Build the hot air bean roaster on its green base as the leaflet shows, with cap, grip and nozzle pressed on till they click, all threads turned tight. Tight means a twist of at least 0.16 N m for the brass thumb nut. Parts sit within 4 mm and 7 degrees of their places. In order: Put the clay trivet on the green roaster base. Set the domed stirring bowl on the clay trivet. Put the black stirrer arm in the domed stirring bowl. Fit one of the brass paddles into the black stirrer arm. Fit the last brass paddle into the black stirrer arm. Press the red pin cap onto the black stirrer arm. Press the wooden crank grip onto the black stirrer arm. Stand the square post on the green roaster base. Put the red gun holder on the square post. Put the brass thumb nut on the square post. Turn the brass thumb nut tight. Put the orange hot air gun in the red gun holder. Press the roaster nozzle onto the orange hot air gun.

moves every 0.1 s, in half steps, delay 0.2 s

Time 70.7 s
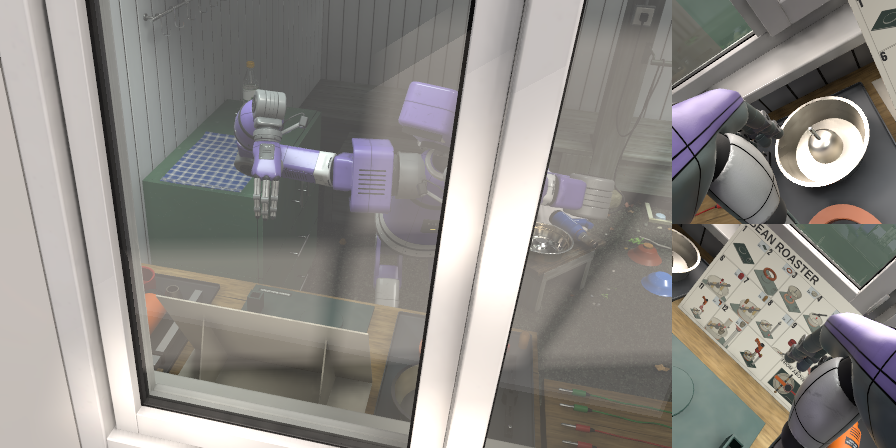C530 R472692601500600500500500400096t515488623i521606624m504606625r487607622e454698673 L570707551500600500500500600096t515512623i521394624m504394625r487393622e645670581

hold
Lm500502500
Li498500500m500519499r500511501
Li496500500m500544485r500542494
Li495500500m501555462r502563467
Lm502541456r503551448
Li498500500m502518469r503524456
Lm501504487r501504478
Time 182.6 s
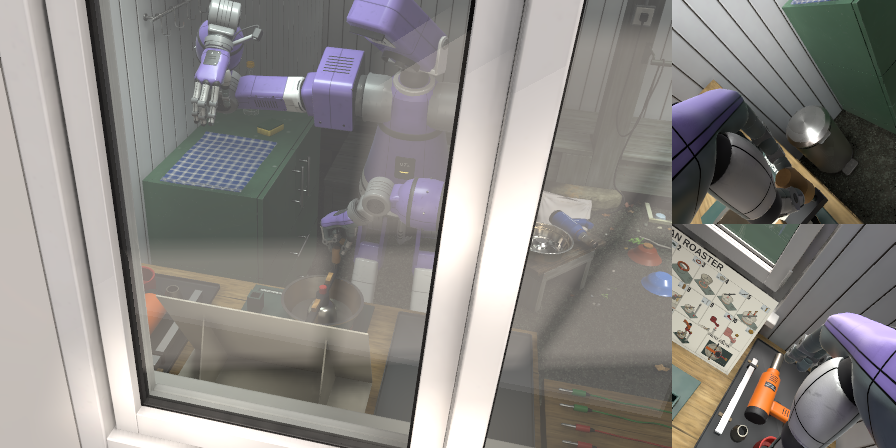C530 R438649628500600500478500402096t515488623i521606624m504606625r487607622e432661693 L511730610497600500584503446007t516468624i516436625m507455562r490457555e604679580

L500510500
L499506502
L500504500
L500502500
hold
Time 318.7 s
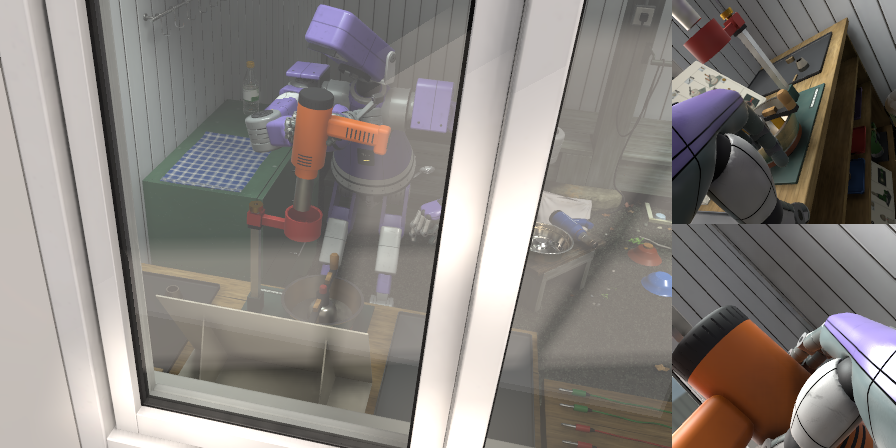C530 R494642586482501402406471517065t515507624i521588625m504586625r487583621e463674660 L566729625475597492592526529024t515480624i515427625m507456574r490460566e651686687

R500502500499498497500
R497508501
R497522501499500494500
R496536502
R499552502498500496500
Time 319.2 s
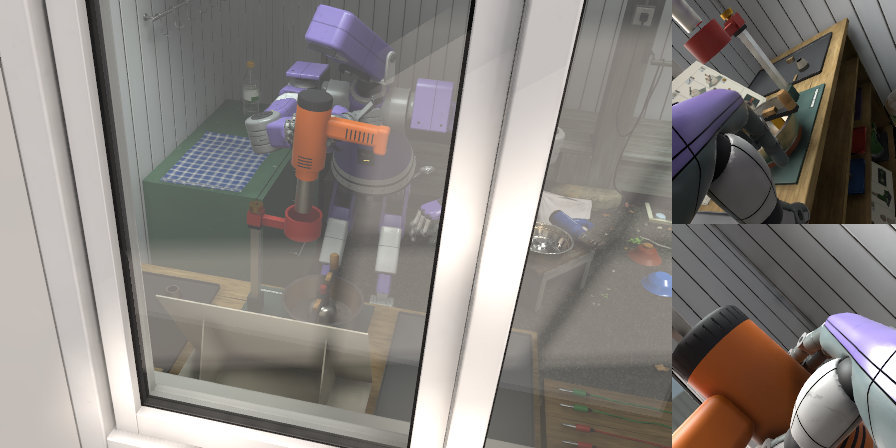C530 R493645586482501402405474517065t515507624i521588625m504586625r487583621e463676659 L566728625475597492592526529024t515480624i515427625m507456574r490460566e651686687

R496560502e496554502
R496566502e502570504
R494566501e503580509
R497562501e509578513
R499558502e510572514
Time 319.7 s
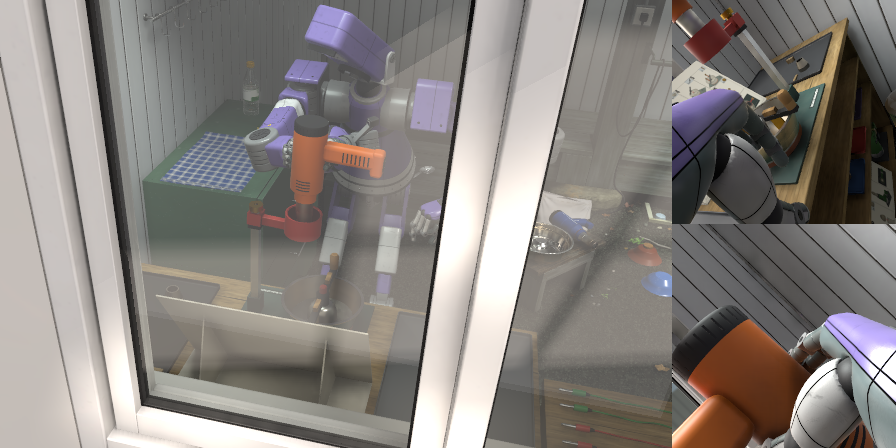C530 R492661586482500402405475517065t515507624i521588625m504586625r487583621e463691661 L566728625475597492592526529024t515480624i515427625m507456574r490460566e651686687

R499544502e509554513
R499532502e505538510
R499518502e505526508
R499516502e506520506
R499516502
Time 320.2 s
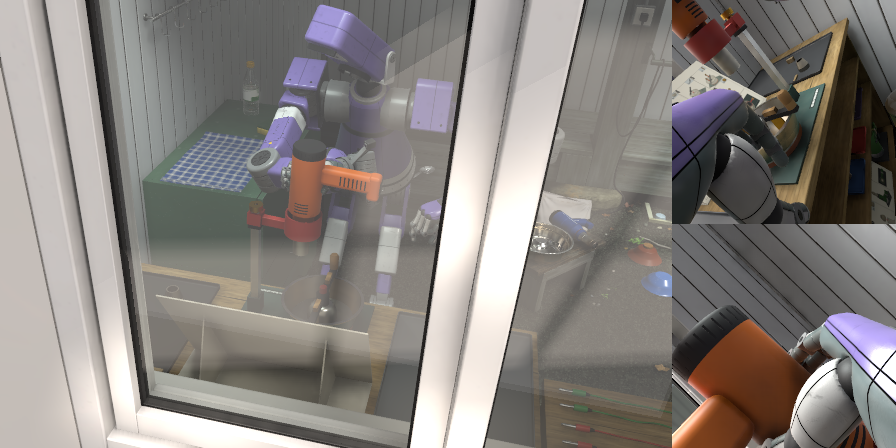C530 R492672586483500402405475517065t515507624i521588625m504586625r487583621e464705664 L566729625475597492592526529024t515480624i515427625m507456574r490460566e651686687

R500514500
R500518500501500498500
R499518502e505522508
R499518502e508526510
R499518502t508545489i499476497e506524509
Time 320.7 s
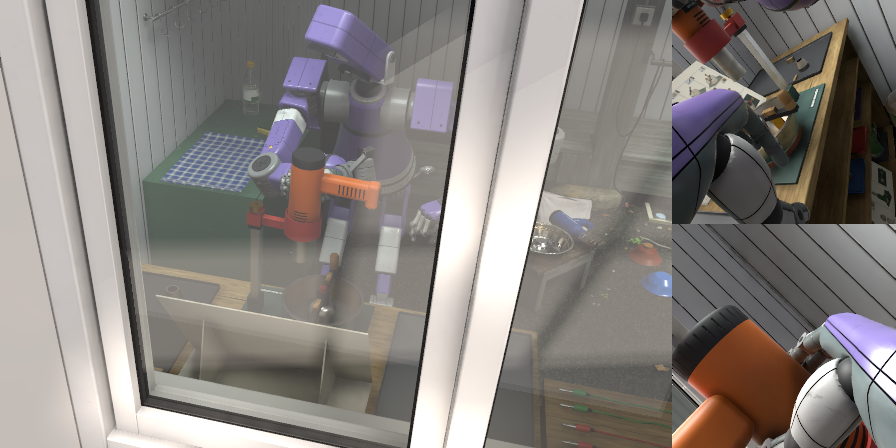C530 R491678586482501402405475517065t515507624i521588625m504586625r487583621e465709665 L566729625475597492592526529024t515480624i515427625m507456574r490460566e651686687

R499518502
R499518502
R500512500
R502512501
R502508501t505544490r500494500
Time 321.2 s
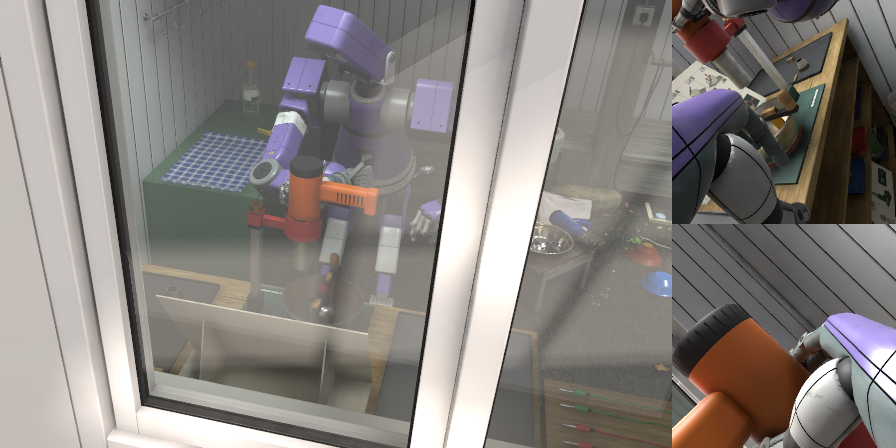C530 R491683586482501402405475517065t517507624i520589625m504586625r487583621e466714667 L566728625475597492592526529024t515480624i515427625m507456574r490460566e651686687

R501504503
hold
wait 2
R498500499t502523498i500488500m500494500r500497500
Rt499500500i500500501m500499500r500500501
R500500500t500499500i500501500m500501500r500501500
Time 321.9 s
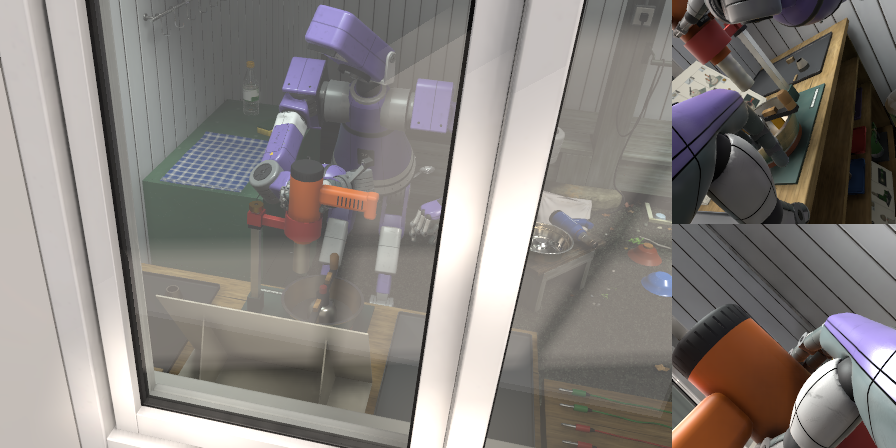C530 R491684586483501402405475517065t516507624i520589625m504586625r487583622e466715668 L566729625475597492592526529024t515480624i515427625m507456574r490460566e651686687

Rt501499500i500502500m500502500r500502500
Rt502500500i500503500m500503500r500503499
R500500500500500500500t501499500i500503500m500503500r500503500
Rt501492500i500507500m500508500r500509500
Rt500489500i500510500m500511500r500512500
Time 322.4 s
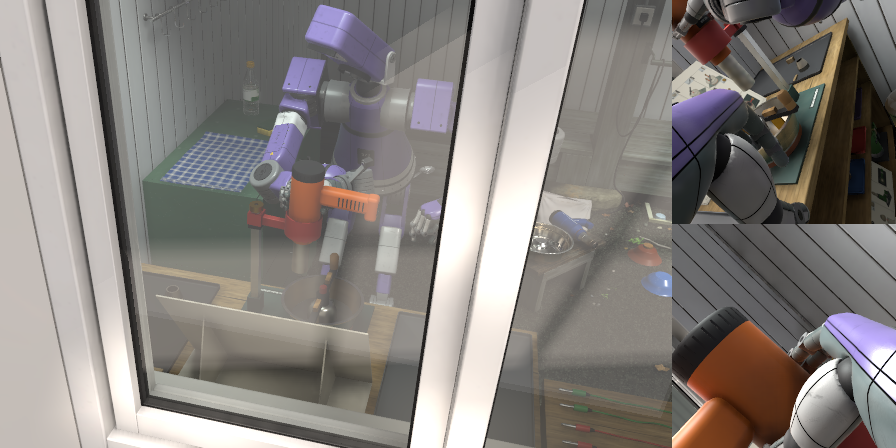C530 R491684586482501402404476517072t515503624i520591625m504588626r487585622e466715668 L566729625475597492592526529024t515480624i515427625m507456574r490460566e651686687

Rt500493500i500507500m500507500
Rt499500500i500501500r501505500
R501502503i500496500
R500500507
R504500519t500501500
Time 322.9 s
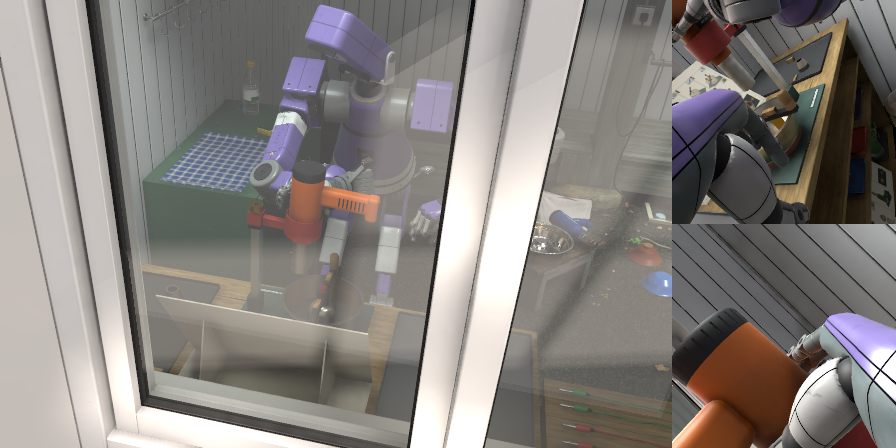C530 R491684586482501402405476517090t515494624i520600626m504598626r487598622e466715668 L566729625475597492592526529024t515480624i515427625m507456574r490460566e651686687

R506500535e501522513
R509502549e508538522
R511500557e516548527
R509500553e517544525
R507500540e513532520
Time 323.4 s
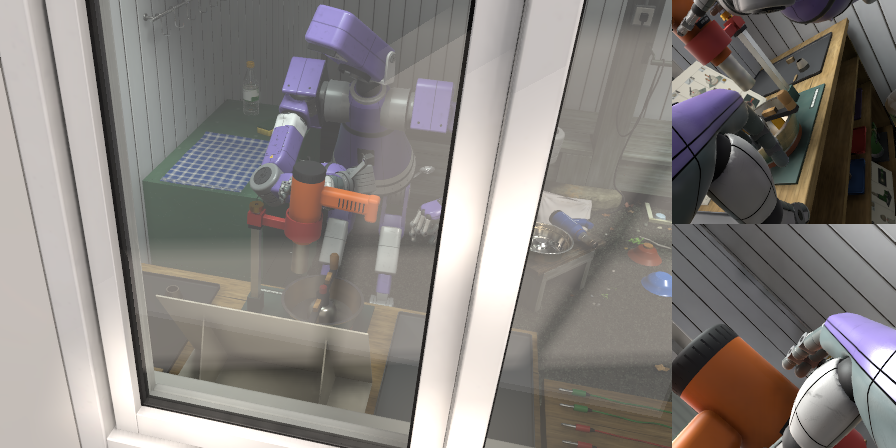C530 R493684595483501402404476517086t515496624i520597626m504598626r488598622e467722672 L566728625475597492592526529024t515480624i515427625m507456574r490460566e651686687

R505500522e510516511
hold
R499500502
hold
hold
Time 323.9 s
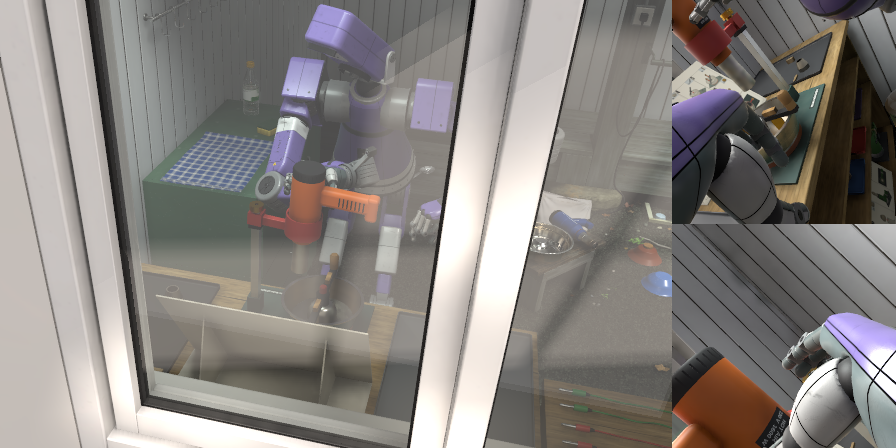C530 R494684602483501402404476517086t515496624i520597626m504598626r488598622e469726675 L566728625475597492592526529024t515480624i515427625m507456574r490460566e651686687

hold
hold
R499500497
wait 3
Ri501500500
Rt500498500i501503500m501501500r500493500
Rt500495500i502506500m501504500r500465492
Rt500493499i502507499m502507500r501446469
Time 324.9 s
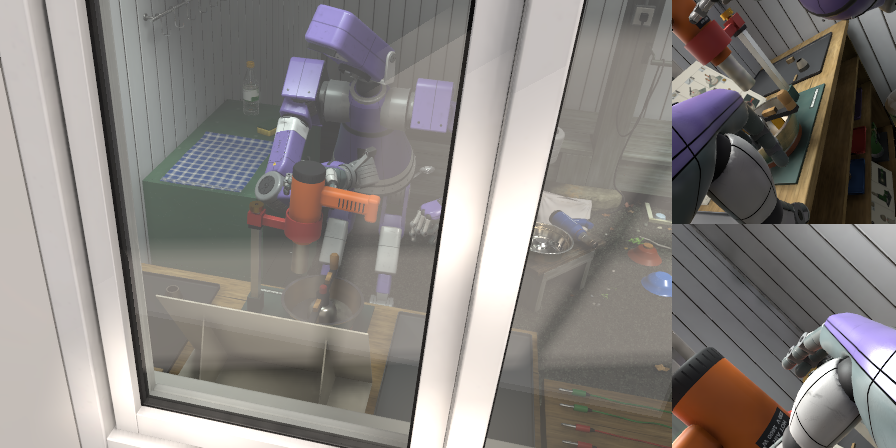C530 R494684602482501402405476517087t515496624i521598626m504598626r488597622e469726675 L566728625475597492592526529024t515480624i515427625m507456574r490460566e651686687

Rt500494499i502505499m502507500r502454451
Rr502478458
Rr501495477
Rr501498492
Rr500500495
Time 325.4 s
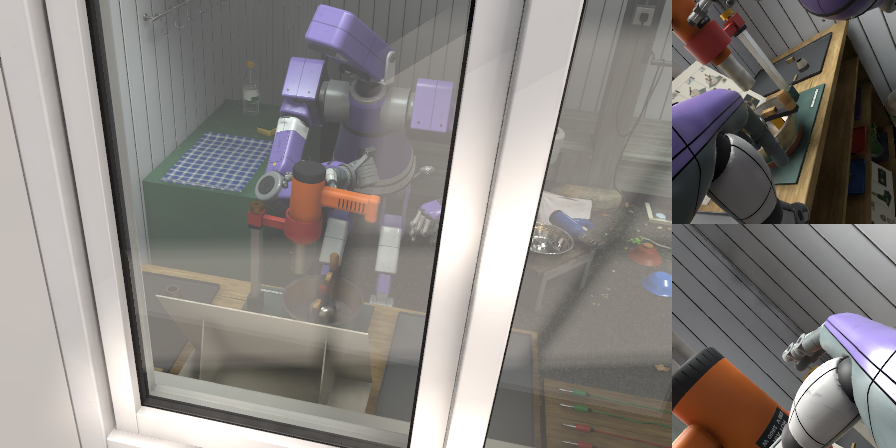C530 R494684602482501402405476517096t515488623i524606624m506606626r490540571e469726675 L566728625475597492592526529024t515480624i515427625m507456574r490460566e651686687

R496504502502498501500t500510501i500495501m500495499
R488510507505496503500t500516501i500489501m500489499
R477518516513492506500t500515501i500488501m500488500
R466530523521488509500t500513500i500489500m500487500
R455540528526484512500t500507500i500489500m500487500e445534555
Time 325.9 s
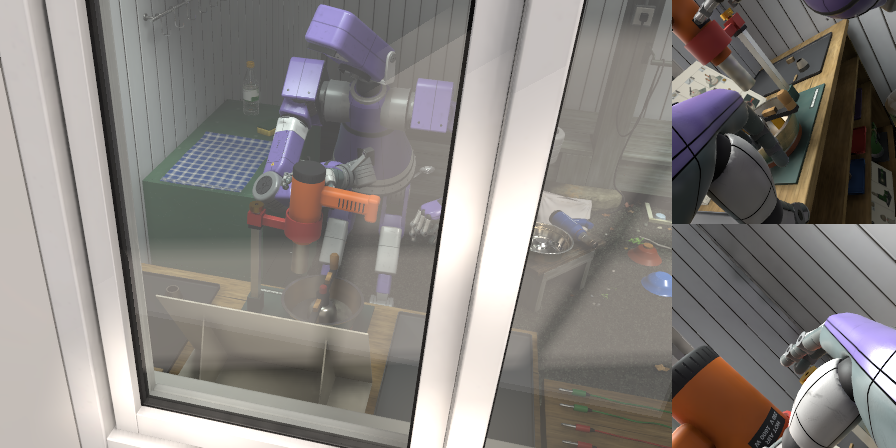C530 R492686603485503401405473514083t515500624i523597626m506598625r490540566e467727676 L566728625475597492592526529024t515480624i515427625m507456574r490460566e651686687

R449544531529482514500t500507500i500489500m500488500e449546572
R447544530529482514500t500507500i500499500m500499500e445536574
R447546527529480514500t501520498i500495500m500495499r500501498
R444546521529480514500t500502500i500497500m500497500r500501500
R441546517529482514500t501510499i500491499m500491499r500500499
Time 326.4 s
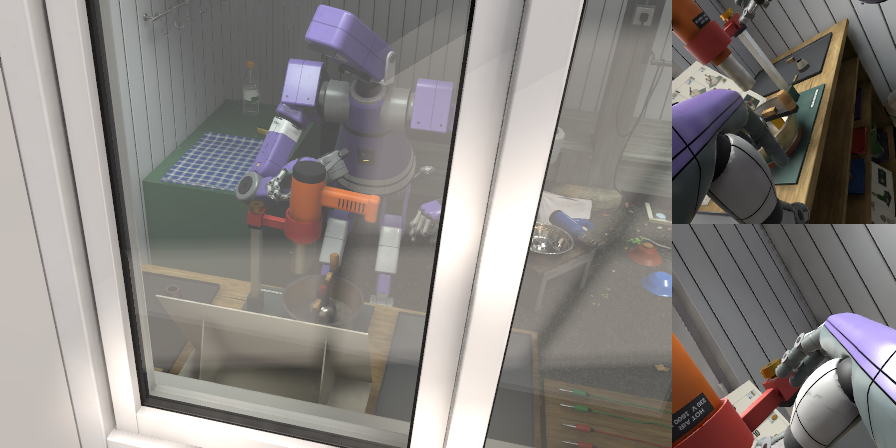C530 R479699612500529404409461488053t515516624i523585626m506584625r490540566e449736695 L566728625475597492592526529024t515480624i515427625m507456574r490460566e651686687

R442544512529482514500t499492501i500499500m500499501r500500501e419468559
R441542507531480515500e418456557
R438542503531480515500r500500501e425452557
R438542500529482514500e435448553
R438542496529482514500e441442547
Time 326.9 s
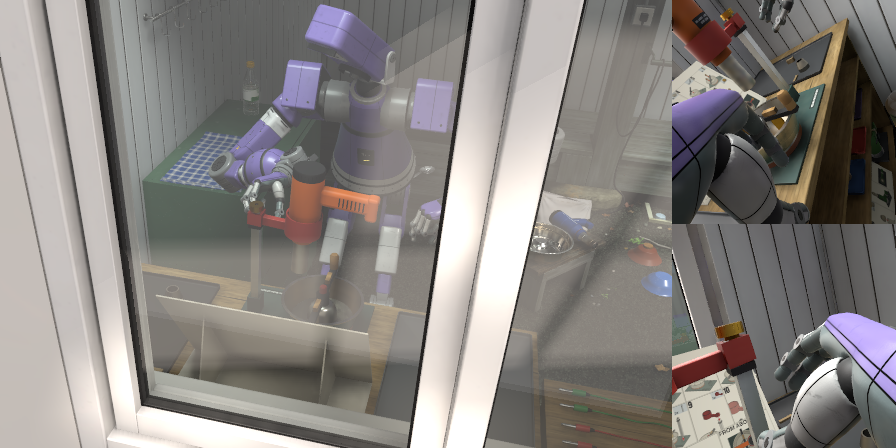C530 R464712615510555417419456461050t515515625i523580626m506580625r490541566e427727711 L566729625475597492592526529024t515480624i515427625m507456574r490460566e651686687

R437542490529482514500e448440540
R437540488529480514500
R438538486530480512500
R437536483532482513500
R435538479531482515500
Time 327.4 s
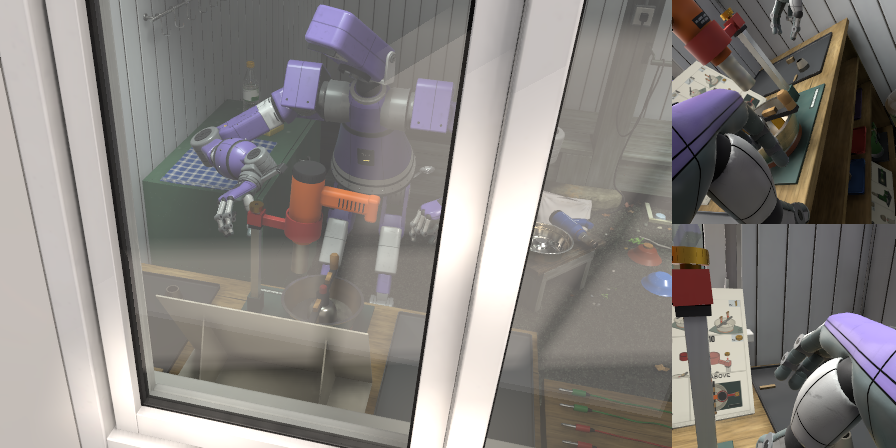C530 R447724613515577438434461436051t515514625i523580626m506580625r490540566e415712721 L566728625475597492592526529024t515480624i515427625m507456574r490460566e651686687

R438538479529480514500
R437536476529480514500
R438536474529482514500
R440536471529482514500
R440536471529480514500
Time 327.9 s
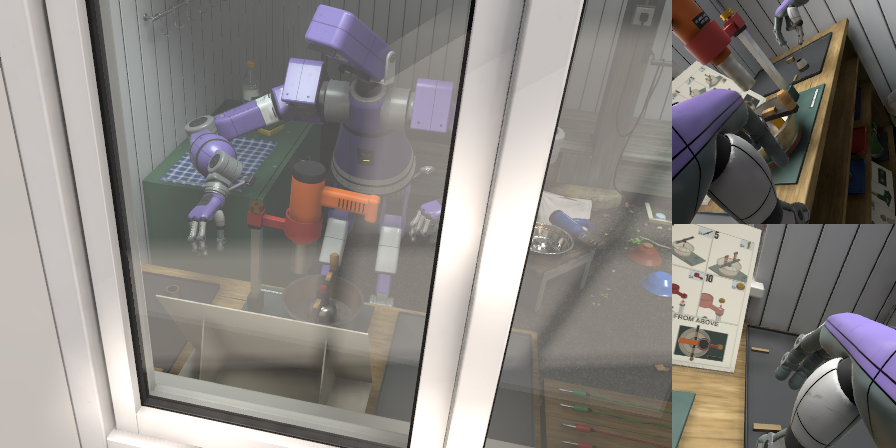C530 R430735608512592464451474417051t515514625i523580626m506580625r490540566e412705718 L566728625475597492592526529024t515480624i515427625m507456574r490460566e651686687

R442536472529480514500
R442536472528482516500
R445538471528482516500
R455532478523484512500
R468524487516490508500
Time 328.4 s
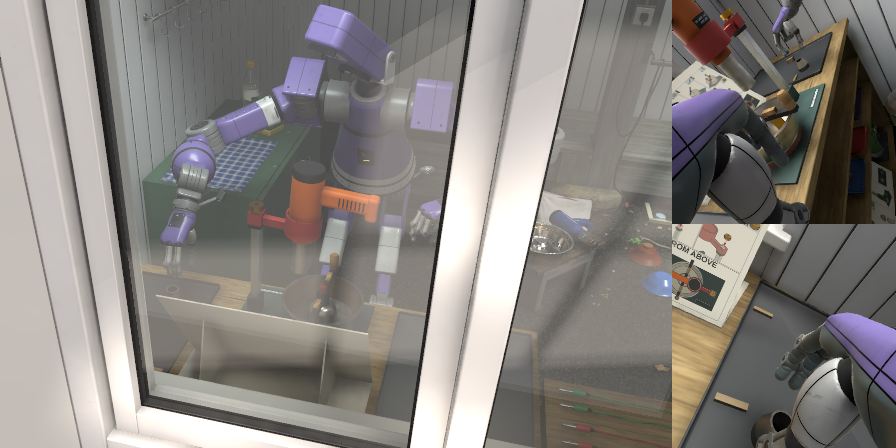C530 R414745601504600491469493405051t515514625i523580626m506580625r490540566e417703704 L566728625475597492592526529024t515480624i515427625m507456574r490460566e651686687

R483514494508494505500
hold
R497500501501500503500
hold
hold
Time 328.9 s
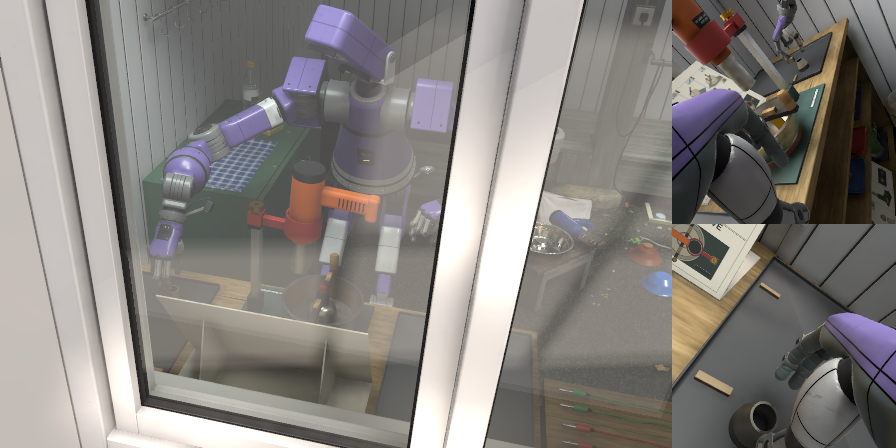C530 R410748600500600500475500403051t515514625i523580626m506580625r490540566e419703698 L566728625475597492592526529024t515480624i515427625m507456574r490460566e651686687

R500508500
R500518500
R500530500
R500538500500502500500
R500538500
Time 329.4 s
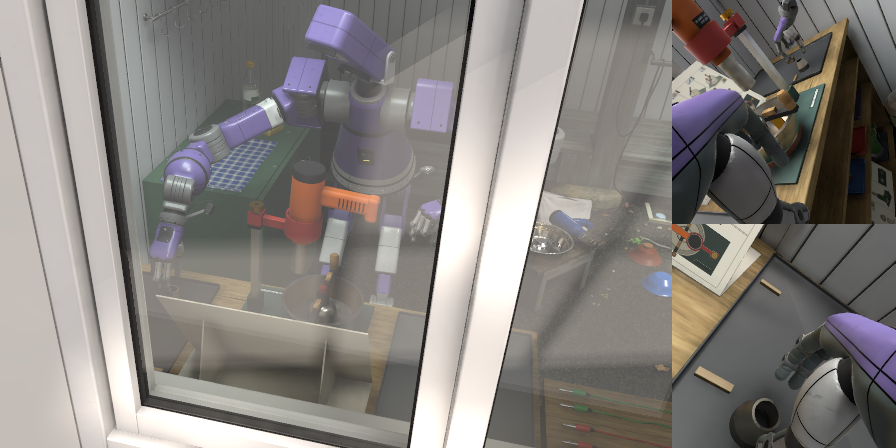C530 R409752600500600500475500403051t515514625i523580626m506580625r490540566e420704698 L566728625475597492592526529024t515480624i515427625m507456574r490460566e651686687

R501532498
R502524501
R500514500
hold
hold
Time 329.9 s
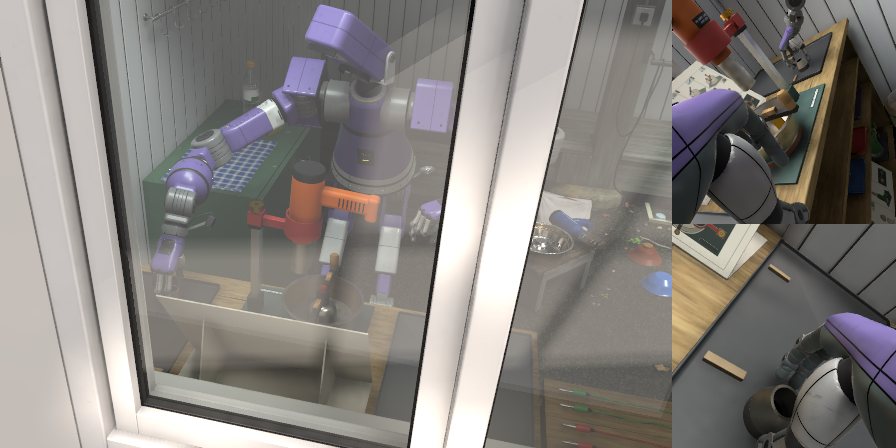C530 R409759600500600500474500403051t515514625i523580626m506580625r490540566e421707698 L566728625475597492592526529024t515480624i515427625m507456574r490460566e651686687

Rt500504500i500497500m500497500
Rt500506500i500495500m500495500
Rt500506500i500495500m500495500
Rt500505500i500494500m500495500
Rt500504500i500494500m500495500
Rt500504500i500494500m500495500
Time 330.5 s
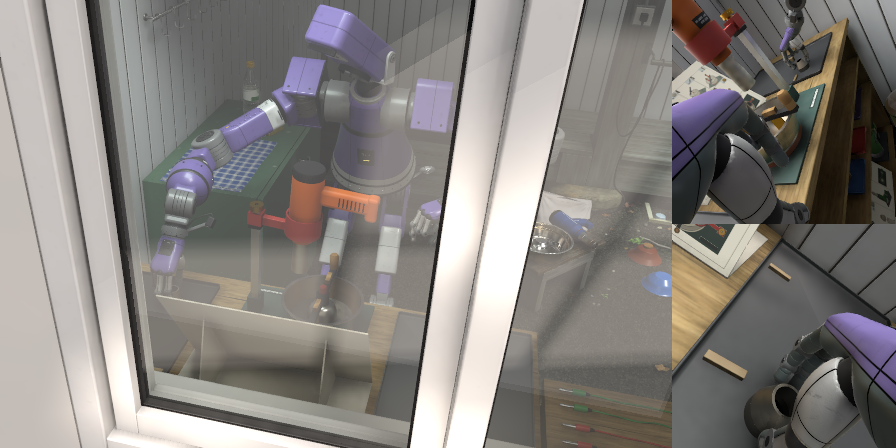C530 R410759600500600500474500403042t515519625i523576626m506575625r490540566e421707698 L566728625475597492592526529024t515480624i515427625m507456574r490460566e651686687

Rt500501500i500498500m500499500
Rt501506499i500498499m500498499r500500499
Rt501511498i500496499m500496499r500500497
Ri499495499
Rt501512498i499493499m500494499r500500497
R500496500m500494498r500500497
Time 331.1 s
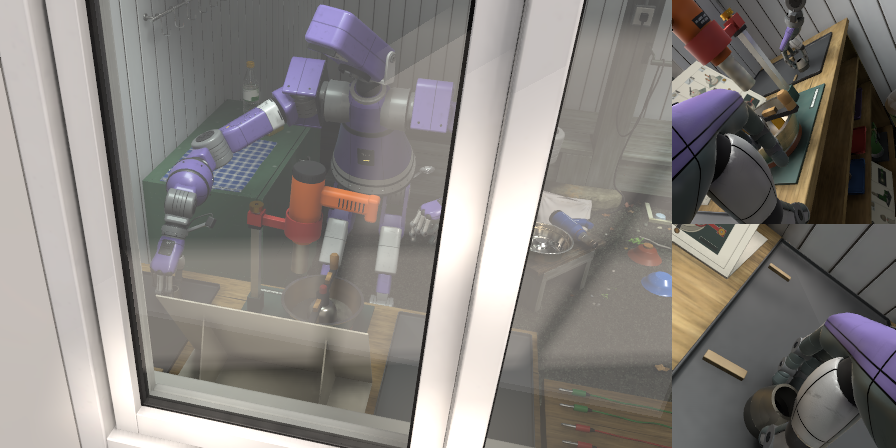C530 R409759600500600500474500403035t515522625i524572626m506572626r490541564e421707698 L566728625475597492592526529024t515480624i515427625m507456574r490460566e651686687

R500490500
R500478500r500500497e493484500
R500466500
R500456500r500501497
R500454500
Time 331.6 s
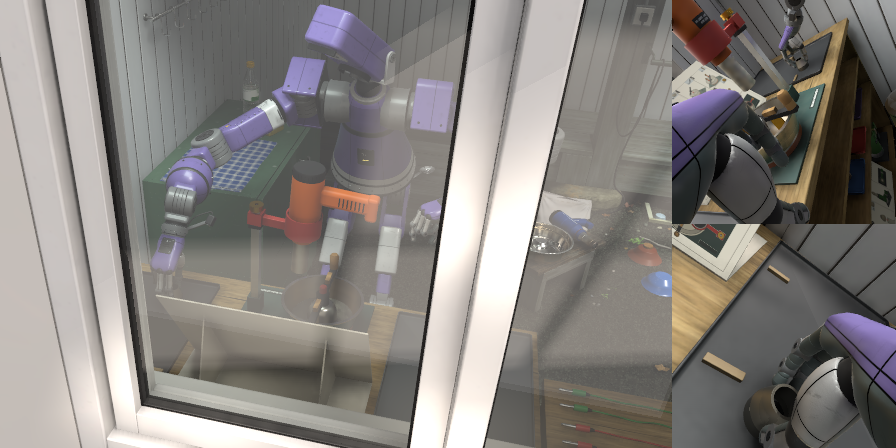C530 R410756600500600500474500404034t515522625i524571626m507571625r490541560e420704698 L566728625475597492592526529024t515480624i515427625m507456574r490460566e651686687

R500462500
R500476500r500501498
hold
hold
hold
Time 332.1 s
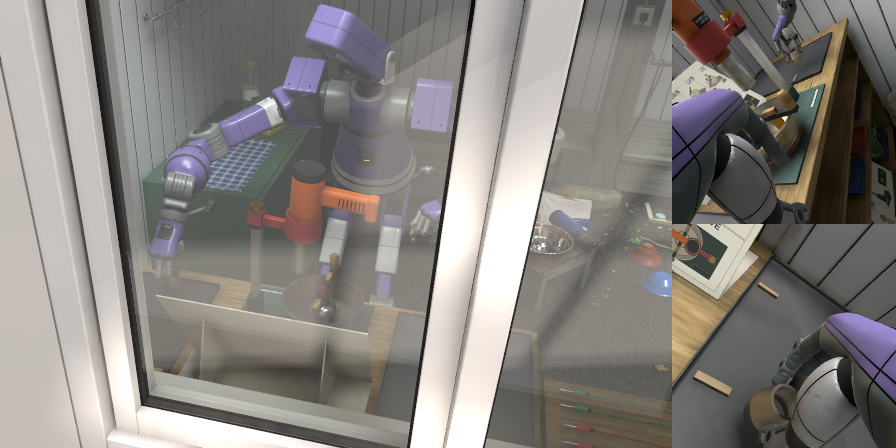C530 R410747600500600500474500403034t515521625i524571626m507571625r490542557e419702698 L566728625475597492592526529024t515480624i515427625m507456574r490460566e651686687

R500500500
hold
Lt500503501i500495501m499500504
Lt500513502i502485502m498495523
Lt500524501i504478501m497472544
Lt500527498i506476498m501448544
Lt500519497i502486498m504449527
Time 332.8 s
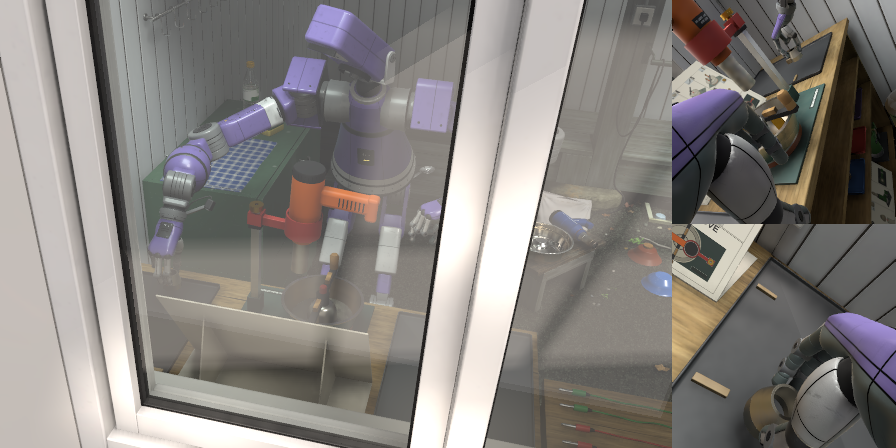C530 R409747600500600500474500403034t515521625i524571626m507571625r490542556e419702698 L566728625475597492592526529038t515488626i517416627m504456589r490460566e651686687

Li504490497m501466506
Li503496499m500482500
hold
Li501499500
R502498501 Lt500498501i500506501m500503500
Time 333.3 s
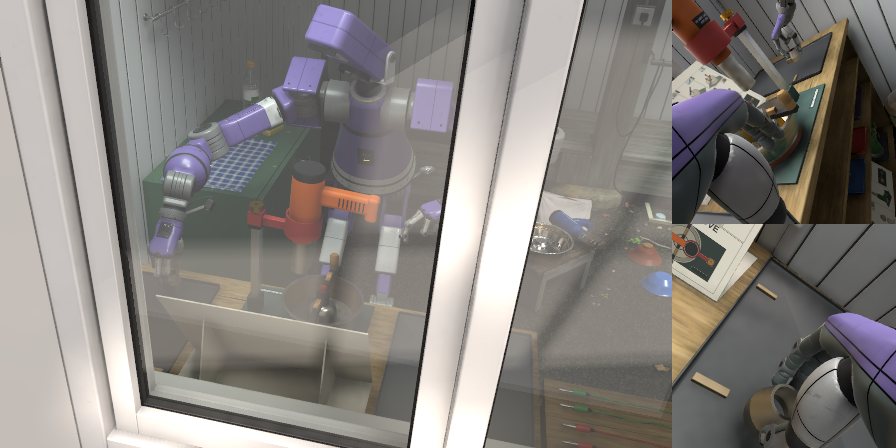C530 R409747600500600500474500403034t515521625i524571626m507571625r490542556e419702698 L566728625475597492592526529096t515512623i523394624m506396625r490460566e651686687

R508494505502498497500 L494496501500502504500t500493501i500511501m500510500
R517490511504498491500 L486492503501506510500t500489501i500512501m500511500
R532480516505496482500 L472488506500512519500t500487501i500512500m500511500
R547474523507494474500 L464486508500516526500i500511500m500512500
R555470529509492468500 L456484510499518531500i500504500m500510500
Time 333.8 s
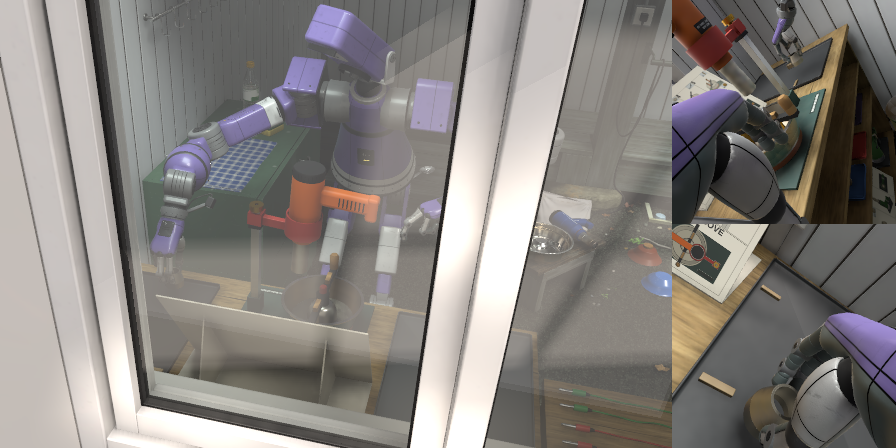C530 R411746601503600501475502403034t515521625i524571626m507571625r490542556e418701699 L565728625472596493592529527088t515507624i524405626m506402626r490460566e651687687

R559470534509492463500 L453484510498520532500t500497498i500503500m500505500
R559470534509492463500 L451486509498520532500t500503500i500501500
R560472532510492466500 L451488509500520533500t500492500i500508499m500506499r500500499
R563474531510492466500 L451488509500520533500t500498500i500501500m500501500r500500499
R565474532511492464500 L451488509498520532500t500498499r500499500
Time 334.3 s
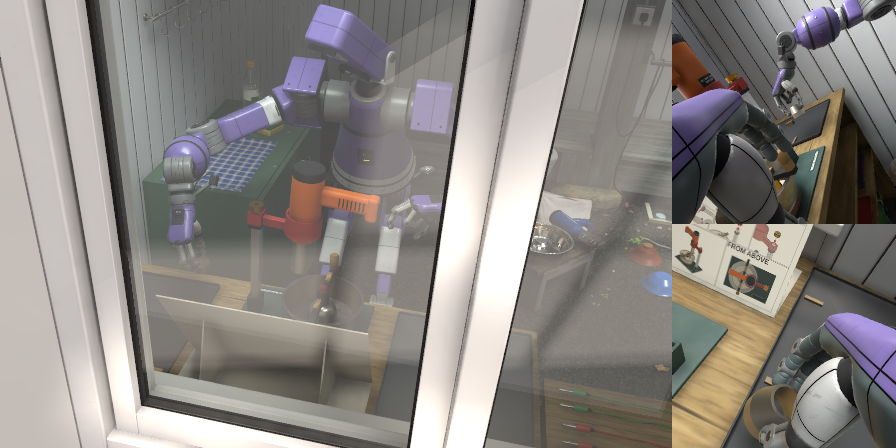C530 R429737610533594510485516402034t515521625i524571626m507571625r490542556e416700702 L551723628444583500582556510067t515497625i524415626m506414626r490460566e645705682

R564474534509492463500 L449488510498520532500t500501499i500498500m500499500r500500501e452566478
R564474534509492463500e495504511 L449490510500520533500t500498500i500499500m500499500e448562478
R562476533511492464500e498504511 L449490510500520533500
R565476532511492464500e499508509 L449492510500520533500
R566478533509492463500 L447492509498520532500
